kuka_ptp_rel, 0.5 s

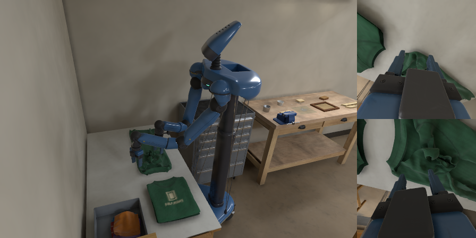R joints -31 11 106 0 -114 -3, 439 -2 131, 5 4 -100, 56 -83 0, 60. L joints -11 32 74 -1 -105 45, 616 119 132, 2 2 -100, 56 -83 0, 60. Torso joints 748. Base. Camera 673 1445 1206, -23 -85 -48, -97 24 3

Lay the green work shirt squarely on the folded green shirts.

R: PTP_REL {A1 0.26, A2 0.02, A3 -0.05, A4 0.12, A5 0.01, A6 -0.20}
L: PTP_REL {A1 -0.13, A2 0.21, A3 -0.44, A4 -0.07, A5 0.16, A6 0.11}
SET_base({forward -16.4, left 62.4, turn_left -6.62})
